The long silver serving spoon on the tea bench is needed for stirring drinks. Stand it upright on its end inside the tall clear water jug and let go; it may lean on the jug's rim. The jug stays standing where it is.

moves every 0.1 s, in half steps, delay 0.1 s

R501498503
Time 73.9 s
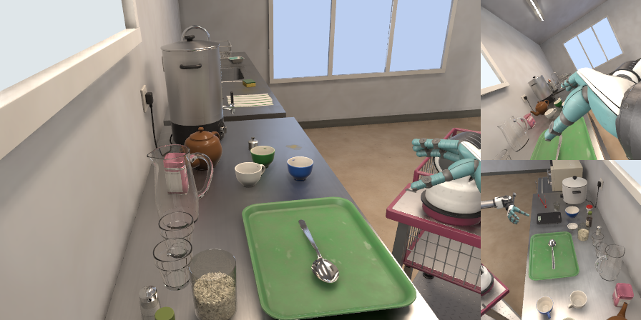C524 R584580419414528543533466588096t515488623i521606624m504606625r487607622e706576412

Rm500498500
Ri498500500m500481499r500489501
Ri496500500m500456485r500458494
Ri495500500m502445462r502437467
Rm502459456r503450448
Ri498500500m502483469r502478458
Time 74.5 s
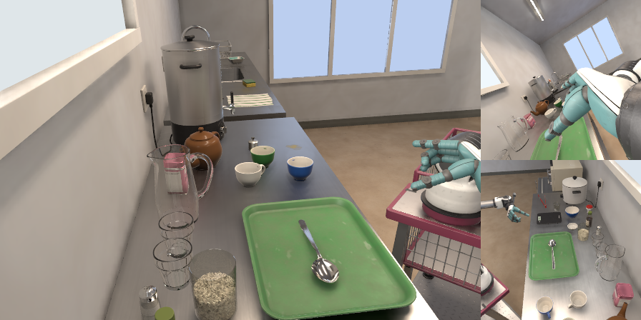C524 R584580419414528543533466588076t515488623i517605624m505552599r488550602e706576412

Rr501496479
Rm500499494r500499493
Rm500500496r500500495
R500496504
R493494517496502500500r500501498
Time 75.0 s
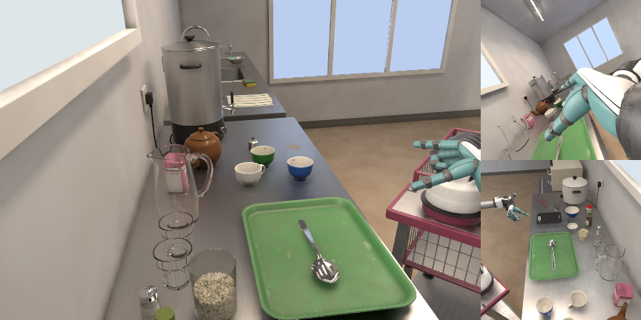C524 R584580419414528543533466588072t515488623i515605624m506544575r490540567e706576412

R481492535489506499500
R470490561482508500500e476482494
R461488586473512499500e468476492
R455486610465516502500e459466492
R453488631459518505500e451456494
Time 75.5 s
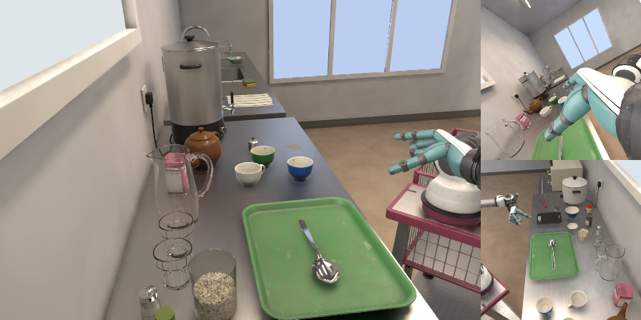C524 R576578434418536544540480590072t515488623i515605624m506544575r490540566e702572411

R456494654454522509500e443450497
R464498673448524513500e436442500
R470502666450520512500
R474500625467504503500
R473500576487486491500e478416554
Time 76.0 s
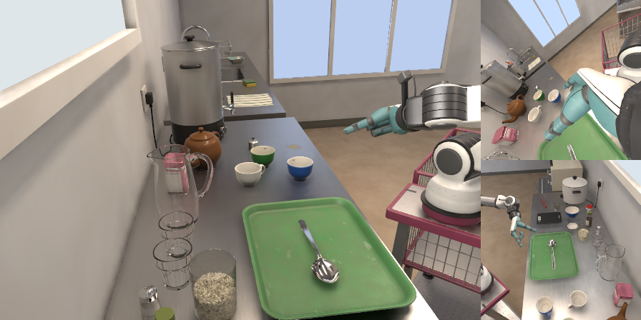C524 R566579474422547541555521581072t515488623i515606624m506544575r490540566e687557412

R470504543495472484500e488414569
R465510536497468480500e486412577
R462514532499466481500e480416580
R457510529502458479500e477416590
R449496527510446476500e478418601
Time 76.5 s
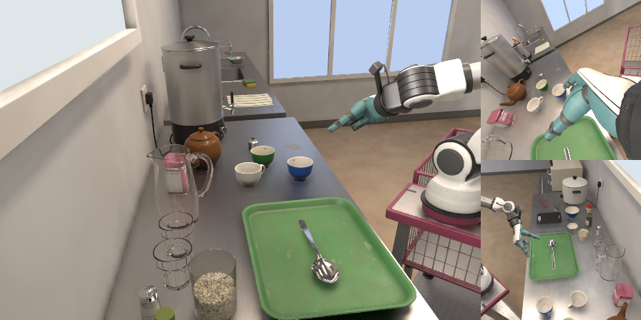C524 R557582484423561518535517592072t515488623i515606624m506544575r490540566e682534430

R442488528519434476500e474424608
R439492522523430478500e468432610
R441506514525428479500e458440609
R444520507526428477500e451448605
R448534499526426477500e441458602
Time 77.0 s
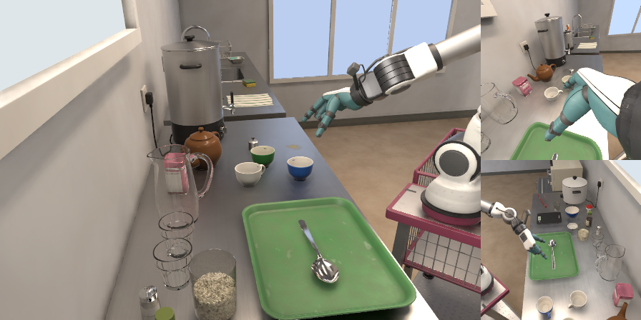C524 R542583488437577487478498598072t515488623i515606624m506544575r490540566e674515458

R454548493525426479500e432464597
R462558486523428483500e429474587
R472566480521430482500e425482580
R484568475520432484500e426488571
R492572473516436486500
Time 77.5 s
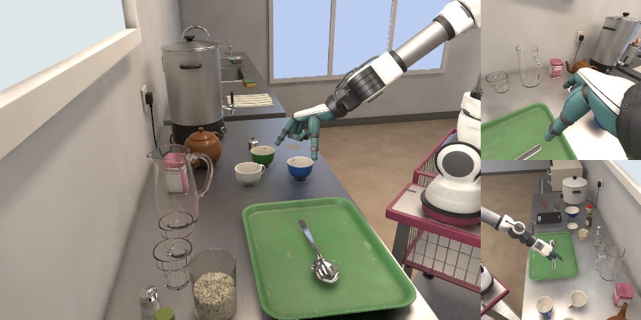C524 R532599484467591473422490562072t515488623i515606624m506544575r490540566e656506483

R500572470514438487500
R505568473511444488500
R511564474510450490500
R515556476507456490500
R516550479506460494500e449508523
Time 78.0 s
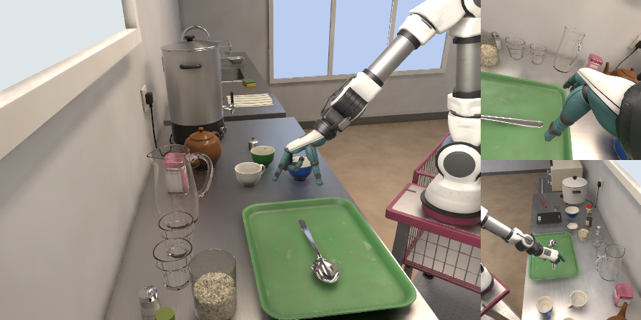C524 R533618477492596474401496514072t515488623i515606624m506544575r490540566e637506497

R516540483503468495500e458508514
R515530485503476495500
R511518492502484496500
R506508497
hold
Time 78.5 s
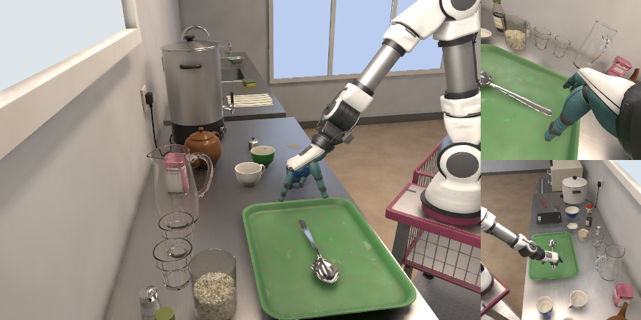C524 R536627473502597476400500490072t515488623i515606624m506544575r490540566e628508502

R503498499500500500500
R503496499
hold
R501500498t500508502i500493502
R502512488504500502500t500512501i500489501
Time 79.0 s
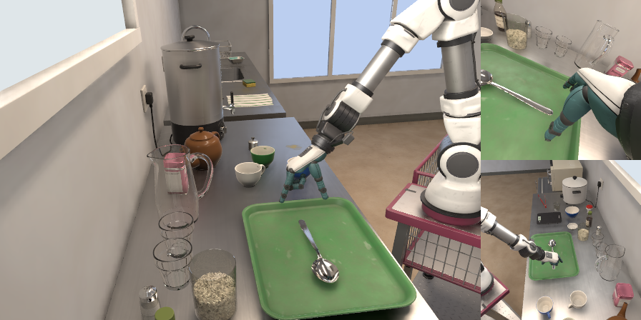C524 R536628473502597476400500490072t515488623i515605624m506544575r490540566e627508502

R502526479508500502500t500512501i500488501
R502532474511500501500t500510498i500488495
R502530479511500501500t500509493i500488488
R501530480511500501500t500512485i500487483
R501528480511500501500t501511484i501490487
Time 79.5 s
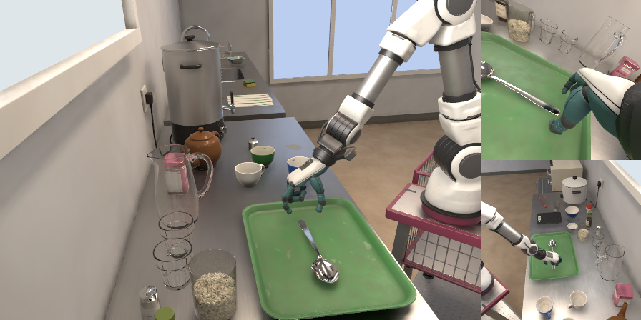C524 R536636468502599483400500490041t515507620i516583617m506544575r490540566e621510495

R501532480508500502500t501511489i501490494
R501534485506500501500t501512495i501491499e468514458
R500534491506500501500i501495500e468516467
R502528496t500503499i500497500e471514478
R504522497e476512485
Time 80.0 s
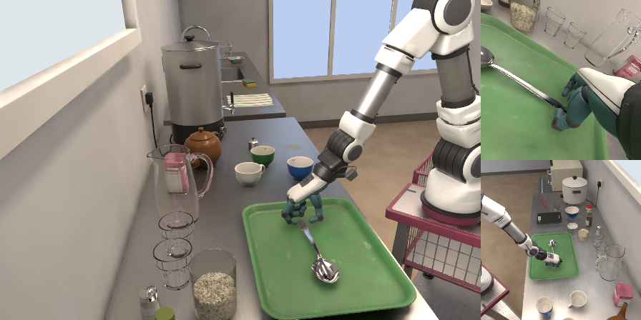C524 R536645464501599490400500490017t517524607i517569608m506544575r490540566e614513483

R502516501t500499500e481510490
R502508501t500498500e488506493
Rt500503500i501495499m500500498r500500499e491504495
Rt501509499i502490497m500500497r500500497
Rt501512497i502488495m500500497
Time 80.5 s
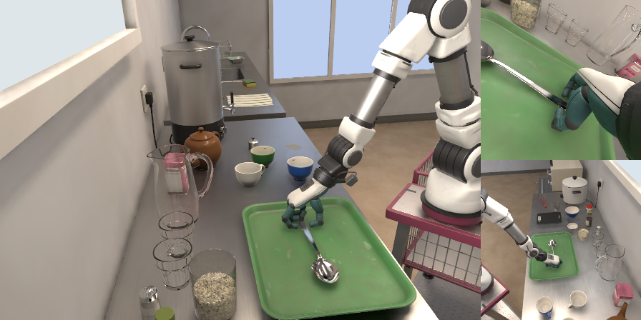C524 R536648464501600490400500490016t517524605i518566607m506544573r490540566e611514481

Rt501510498i501492497m500500497r500500497
Rt500504500i500497500m500500497r500500497
Rt500501502i500500502m500500497
Ri500500501m500500497r500500497
Rt500502501i500496500m500500497
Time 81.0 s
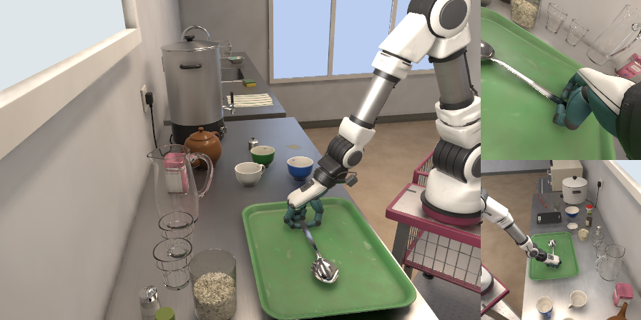C524 R536648464501600490400500490006t518531604i519560606m506544568r490540561e611514481

Rm500500497r500501497
hold
Rm500500497r500501498
hold
Rm500501500r500501500
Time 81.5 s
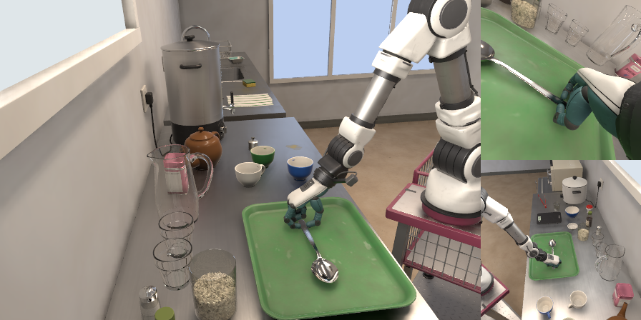C524 R536648464501600490400500490005t518532605i518560607m506544564r490542557e611514481

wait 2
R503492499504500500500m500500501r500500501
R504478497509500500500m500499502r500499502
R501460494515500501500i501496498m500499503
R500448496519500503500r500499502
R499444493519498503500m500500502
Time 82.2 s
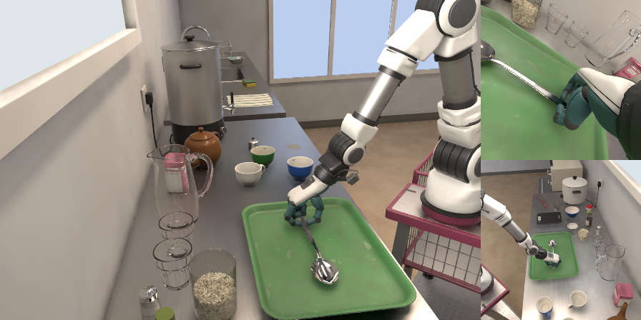C524 R536644464501600496400500490005t518532606i518560607m506544566r490542559e616513478

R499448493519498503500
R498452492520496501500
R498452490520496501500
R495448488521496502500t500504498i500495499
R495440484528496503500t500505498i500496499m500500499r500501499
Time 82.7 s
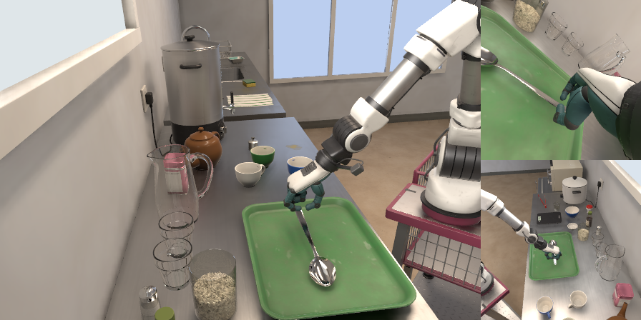C524 R534631463499599513401500487003t518533606i519557606m506544568r490541560e630512465

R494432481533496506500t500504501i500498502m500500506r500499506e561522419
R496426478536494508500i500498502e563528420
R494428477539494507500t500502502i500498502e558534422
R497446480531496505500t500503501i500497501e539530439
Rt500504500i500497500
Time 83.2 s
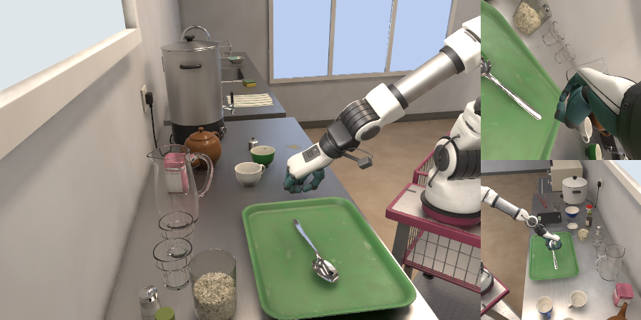C524 R532614459493591541401500483000t518537606i519553608m506543574r490540566e646518446

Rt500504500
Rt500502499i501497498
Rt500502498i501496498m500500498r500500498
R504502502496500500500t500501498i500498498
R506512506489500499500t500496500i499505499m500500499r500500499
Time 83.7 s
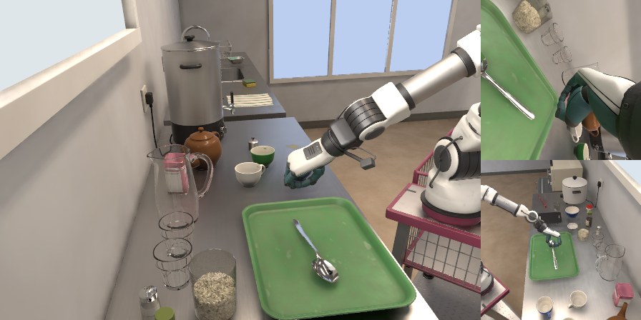C524 R532611458492588547402500482000t518540606i519552608m506543573r490540566e648519443

R507526513483500498500t500489501i498513500m500500501r500500501
R507540517475500496500t500489499i498516500m500500502
R508546518469502495500t500490500
R512552520464502495500
R511546517467500494500
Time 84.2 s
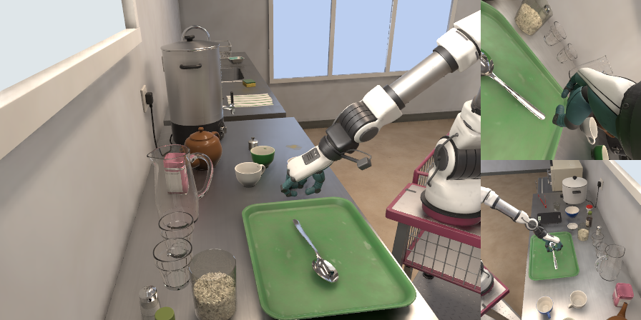C524 R533620460495595530401500483011t517529606i517567608m506543574r490540566e641514454

R509534514475500496500
R507522508483500498500
R508522506485500499500
R506520510483500498500
R506522510486500497500
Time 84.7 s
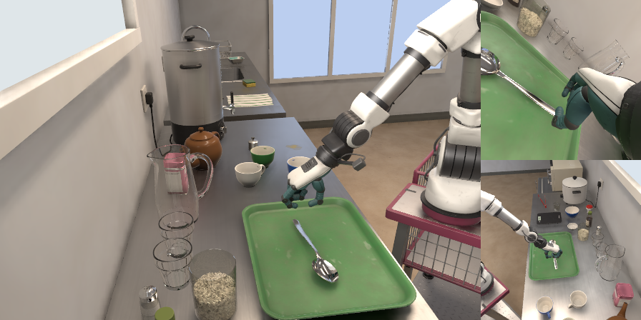C524 R535630462498599510401500483015t518526606i517568607m506543574r490540566e629510472

R507522508486502497500
R506524506486500497500
R505524507487500500500
R505526507487500500500e466508529
R507532504488500498500
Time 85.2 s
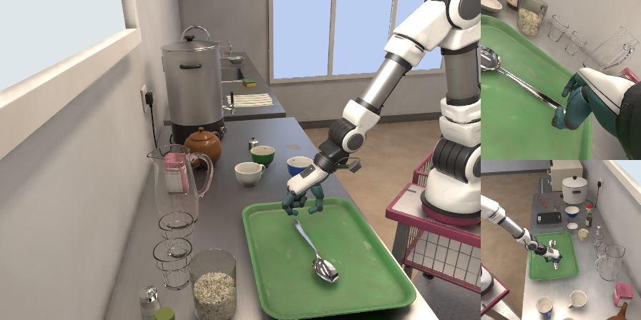C524 R536637464500600497401500484015t518526606i517568607m506543574r490540566e620510484

R506534506488500496500
R505530503
R504520502
R503514499
R502506501
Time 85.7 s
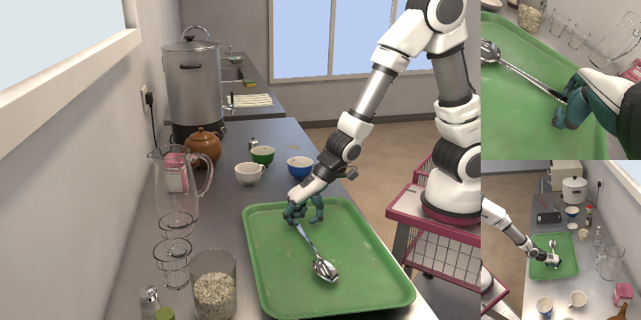C524 R536646465502599490401500484015t518526606i517568607m506543574r490540566e612513487

R502494501
R497486501i500500501
R483482498
R477484497
R486490497
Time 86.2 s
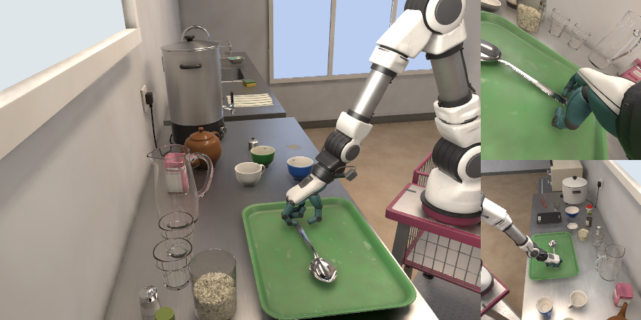C524 R535645465502599490401500484015t518526606i517568608m506543574r490540566e611513488

hold
hold
hold
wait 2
R504494500
hold
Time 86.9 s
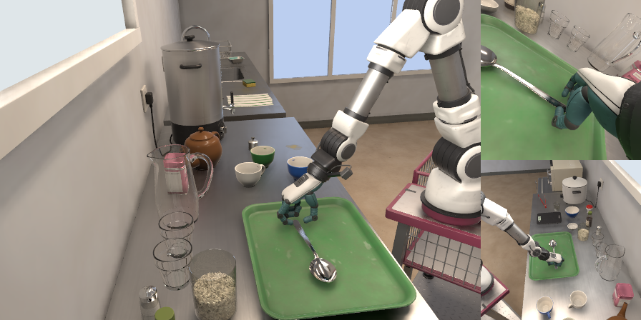C524 R532644464502599490401500484015t518526606i517568608m506543574r490540566e611513488

hold
hold
R500506500t500498500i500501500
R501516498
R501518498
R503514499
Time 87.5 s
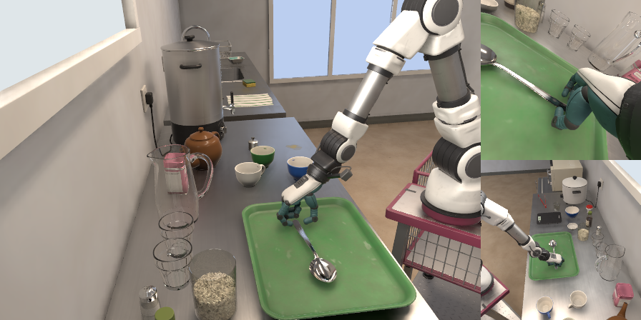C524 R532646464502599490401500484016t518525606i517569608m506543574r490540566e609514487

hold
Rt499500500
hold
Ri499501500
Rt500505500i500496500
hold
Ri500495500
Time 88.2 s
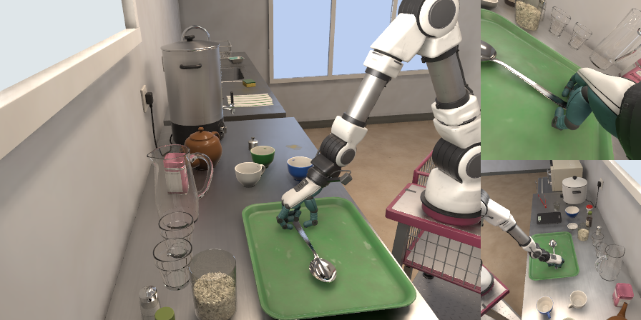C524 R532647464502599490401500484014t517526606i517567607m506543574r490540566e608515486

Ri500496500
Ri500496501
Rt500502501i500496501
Rt500503501i500496501
Rt500504500i500495500
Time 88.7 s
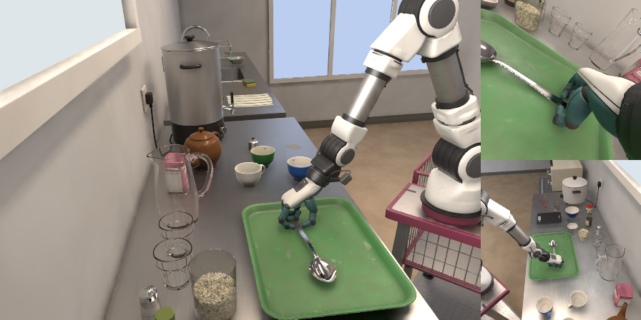C524 R532647464502599490401500484007t517530606i518561608m506543574r490540566e608515486

Rt500504500i500495500
Rt500499499i500499499
Rt501502498i501497498m500500499r500500499
Rt501503498i501496498m500500497r500500497
hold
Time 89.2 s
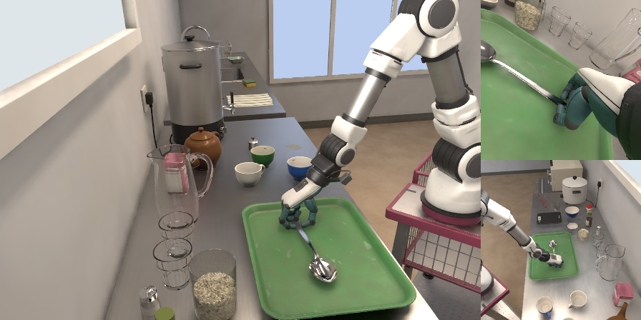C524 R532647464502599490401500484005t518532606i518559607m506543573r490540565e608515486

Rm500500497r500500497
Rm500500497r500500497
Rm500500497
hold
Rm500500497r500501498
hold
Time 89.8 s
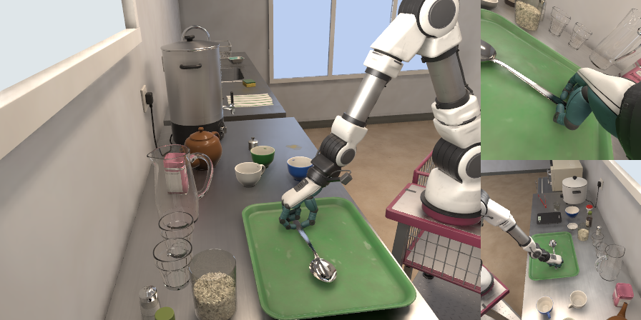C524 R532647464502599490401500484004t518532606i518560608m506544568r490540560e608515486

hold
R503496499502500501500r500501500
R503490499504500502500m500500501r500500501
R504484497506502501500m500500502
R503478499508502502500r500500502
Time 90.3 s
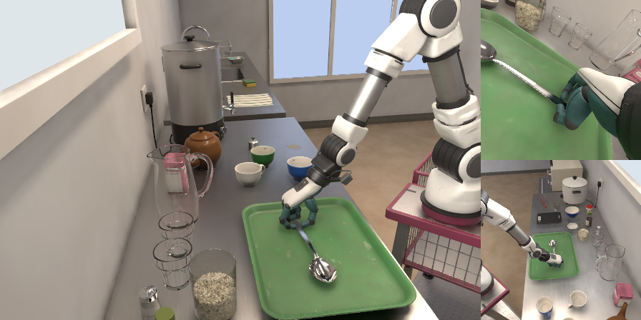C524 R532647464501600491401500484004t518532606i518560608m506544566r490542559e609515485

R501472498508500502500
R501470498508500502500
R502468496511500501500
R503464495512500502500
R503460495514498503500
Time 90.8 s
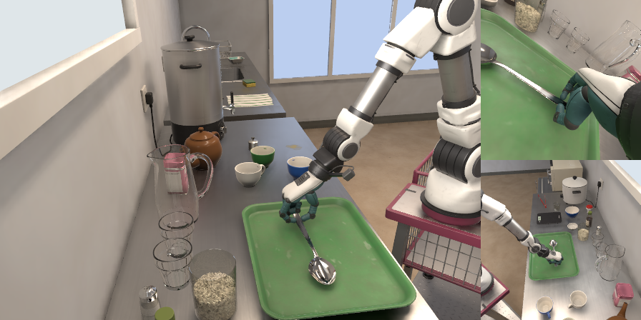C524 R532641464500600499401500484004t518533606i518560608m506544568r490542561e616513480

R501458494516498504500
R501458494517498502500
R502456492519498503500t500503498i501494497r500500499
R500452491520498504500
R500448487522498505500t500504498i501493496m500501499r500500498
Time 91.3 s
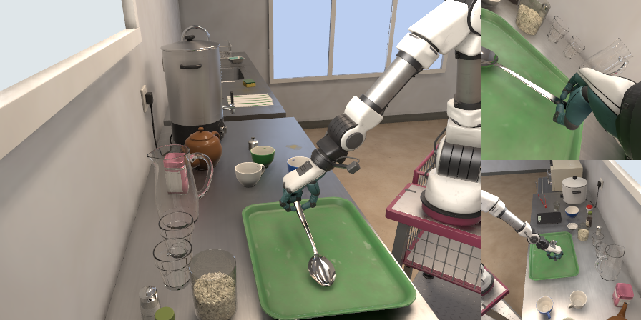C524 R532631463498599513402500483004t518533606i518560608m506544568r490542561e627511469

R500444487527498505500t500505497i501492496m500501498e553512440
R501440485530498507500
R499434481535498507500t500507496i502491495m500500498r500501498
R502430476538498509500
R503430477538498509500t500508496i502490495m500500498r500501498
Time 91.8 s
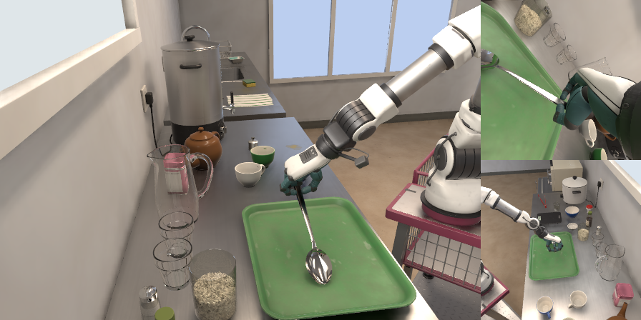C524 R531616460493593537402500481004t518533606i518559608m506545566r490542558e642515453

R503434477538498509500
R501440480539498507500
R500444482539498507500
R499450486538498509500
R496456491538498509500
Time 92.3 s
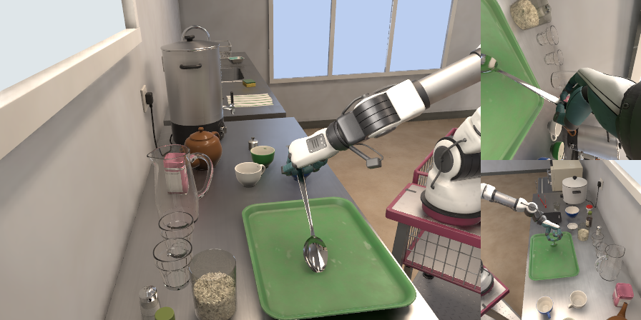C524 R531599455486574566402500479004t518532607i518559608m506545564r490543557e654524435

R495456493540498510500
R491454495536498510500
R490450497526498507500
R483436502516496504500
R476418507508492502500
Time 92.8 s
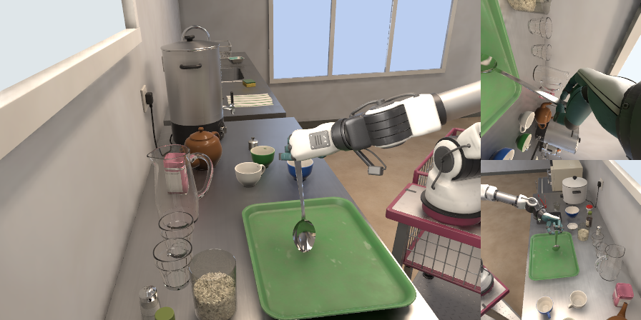C524 R528587454479548585403500477004t518532607i518559608m506545564r490543557e658536421

R466404513502488501500
R460398519500488500500
R455398521500486500500
R452398522500486500500
R448402525500486500500
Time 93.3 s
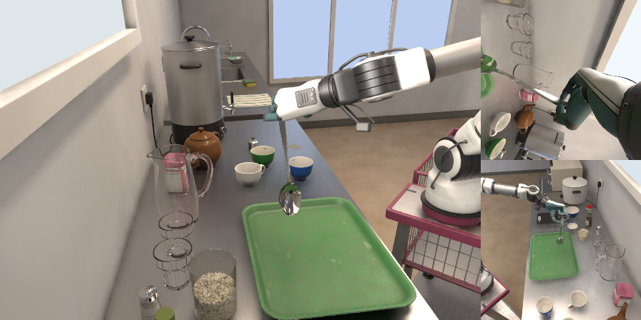C524 R518563457471545584406500467004t518532607i518559608m506545564r490543557e653525435

R445402527499486502500
R439408529499486502500
R432414529500486500500
R425422535502484501500
R417432540501484503500
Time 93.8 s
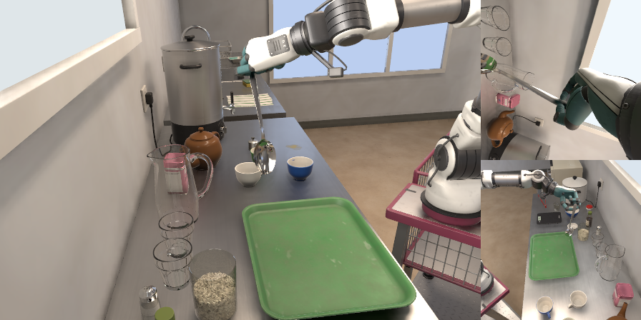C524 R501539463461546580410500456004t518532607i518559608m506545564r490543557e640515452

R410448541499486502500
R405468542499486502500
R402486543499484502500
R401494545500484500500
R410498541500486500500
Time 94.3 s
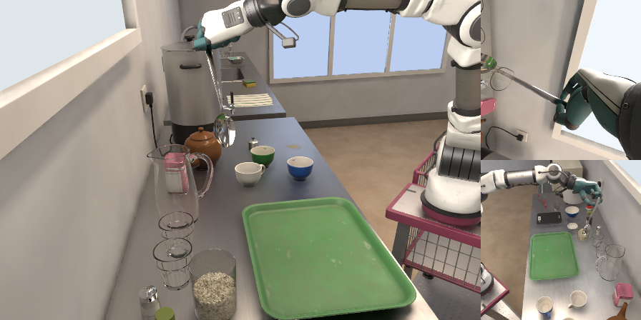C524 R476528474451545574417500445004t518532607i518559608m506545564r490543557e618516462

R426500533499490502500
R447500524499492502500
R461498518500494500500
R478496511500496500500
R491498504
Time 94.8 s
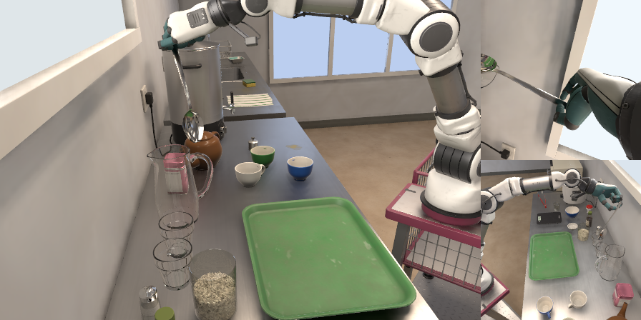C524 R458528482445546570421500438004t518532607i518559608m506545564r490543557e600522469

R502496501499498502500
hold
hold
R489504508
R473510517
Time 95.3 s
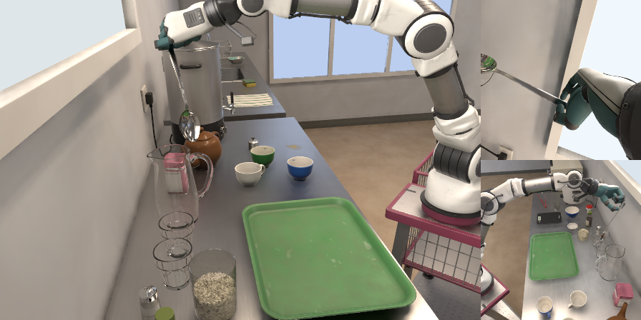C524 R456528483444546569422500437004t518532607i518559608m506545564r490543557e599522470

R458516527
R455524528502500501500
R461548522504500505500
R475576509508500506500
R494594494510500510500
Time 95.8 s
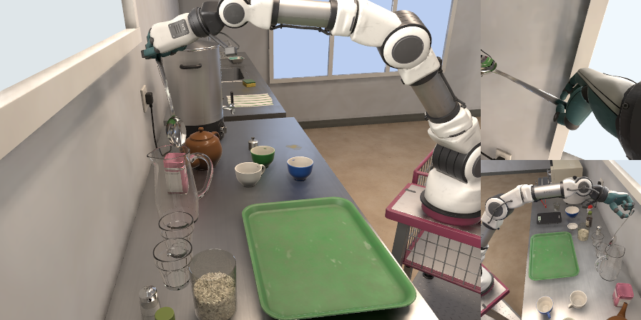C524 R445536489444544570422500437004t518532607i518559608m506545564r490543557e589528472

R509602487512500511500
R518604483512500511500
R517606484511500508500
R515596490510500507500
R509586496
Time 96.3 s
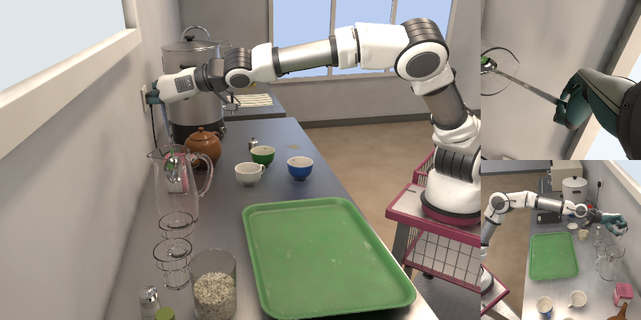C524 R446563486440532574422500437004t518532607i518559608m506545564r490543557e592532456

R504570500
R503556504
R502544501
R501534503
R503524504
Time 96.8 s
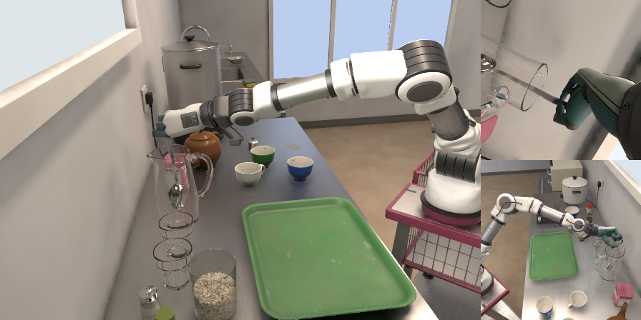C524 R446582485440529574422500437004t518532607i518559608m506545564r490543557e590541445

R503520504
R500510504498500499500
R495500509497500496500
hold
R501494503498500499500
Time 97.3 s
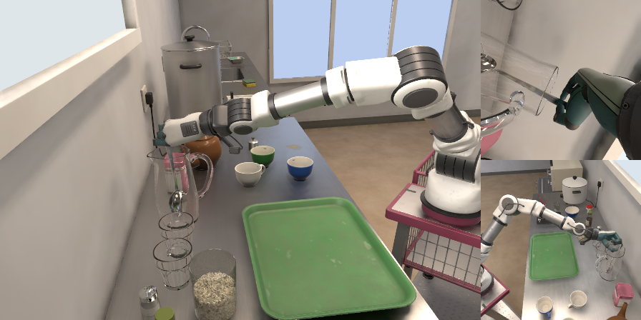C524 R445587487440530574422500437004t518532607i518559608m506545564r490543557e587543445

hold
hold
R504496500
hold
R502496501t500504498i501495498m500500499
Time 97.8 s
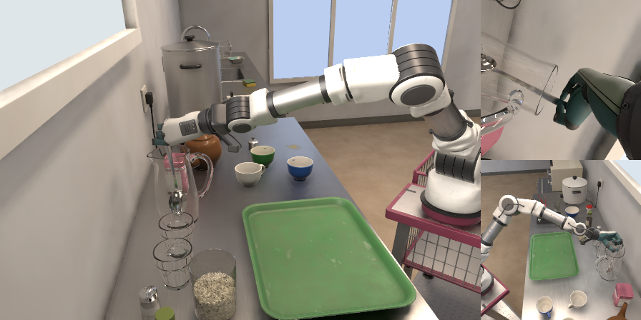C524 R445587487440531574422500437004t518532607i518559608m506545564r490543557e587542446

R499496506t500500501i500499500m500500501
R498496508t500498500i500502500m500500501
R499494506t500496500i499505500m500500501
R501488503t499490499i498512499m500499502r500499502
R501482503t498483504i497521504m500499505r500499505
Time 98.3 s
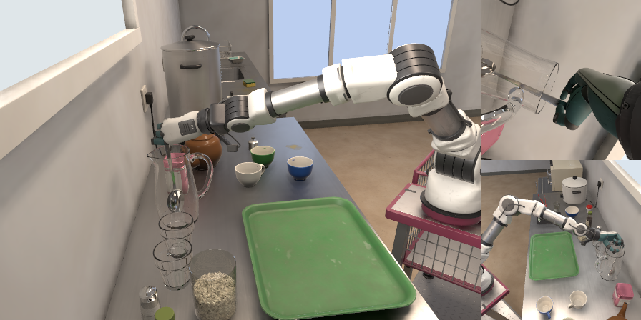C524 R444587488440531574422500437007t518530607i518561608m506545564r490543557e586542447

R505472498t498482512i497526516m500500506r500498506
R512468490t499475516i499531516m500500506r500498506
R527460476t502473511i500522509m500500505r500499504
R540458463t502479503i501511500r500500503
R559456457t499490499i500504499
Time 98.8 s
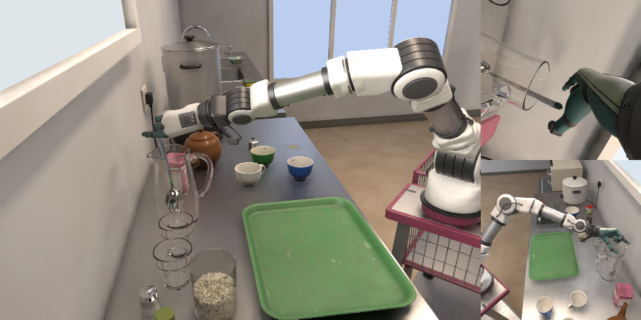C524 R446581486440531574422500437060t516498624i515601625m506543572r490540564e590539448

R574458460
R583462467
R589464473
R581470480
R564476487
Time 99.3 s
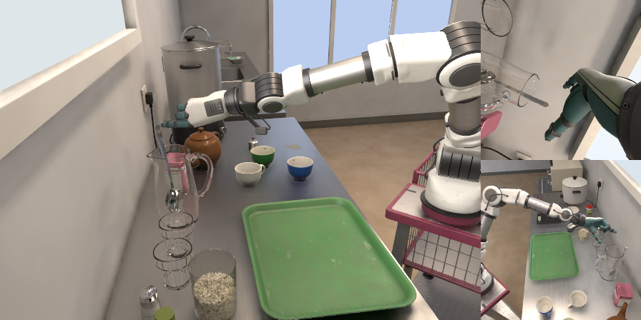C524 R465571476440531574423500437072t515488623i515605624m506544574r490540566e609531440

R540484492
R520492497
R506496501
hold
hold
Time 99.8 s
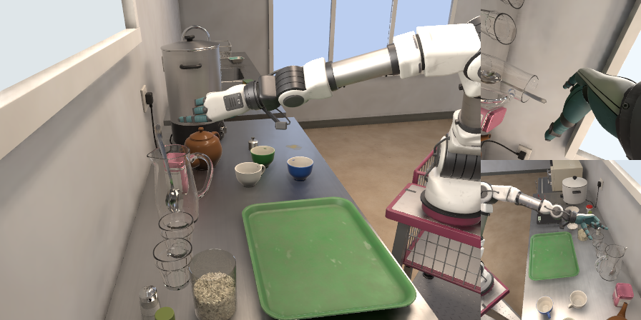C524 R474568474440531574422500437072t515488623i515605624m506544574r490540566e618529438

hold
R503496499
hold
hold
hold
